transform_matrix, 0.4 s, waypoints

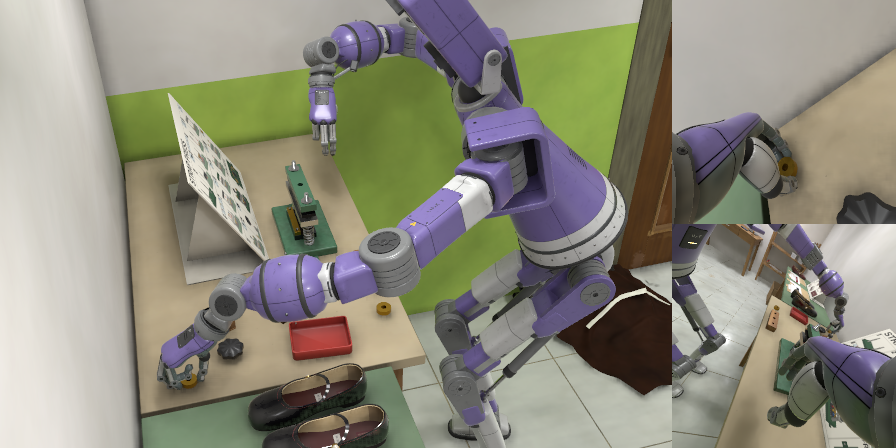R 420 -220 142, 0 0 -100, 0 100 0, 49, tips 15 15 124, 24 79 126, 7 79 126, -10 40 66. L 679 437 17, 0 0 -100, -96 -27 0, 27, tips 15 -24 124, 24 -66 125, 6 -67 125, -10 -40 66. Base. Camera 335 1490 1155, 4 -80 -59, -100 -2 -3
right matrix: -1.000 -0.004 0.000 0.420 -0.004 1.000 -0.003 -0.220 0.000 -0.003 -1.000 0.142; gripper: 0.049; thumb: 0.015 0.015 0.124; index: 0.024 0.079 0.126; middle: 0.007 0.079 0.126; ring: -0.010 0.040 0.066
left matrix: 0.265 -0.964 0.001 0.679 -0.964 -0.265 -0.003 0.437 0.003 0.000 -1.000 0.017; gripper: 0.027; thumb: 0.015 -0.024 0.124; index: 0.024 -0.066 0.125; middle: 0.006 -0.067 0.125; ring: -0.010 -0.040 0.066
base: 0.000 0.000 0.000

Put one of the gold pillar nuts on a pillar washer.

right middle: 0.007 0.080 0.126; ring: -0.010 0.040 0.065
left matrix: 0.265 -0.964 0.001 0.677 -0.964 -0.265 -0.004 0.433 0.004 0.000 -1.000 0.038; gripper: 0.010; thumb: 0.015 -0.035 0.122; index: 0.024 -0.062 0.124; middle: 0.006 -0.060 0.123; ring: -0.010 -0.040 0.061
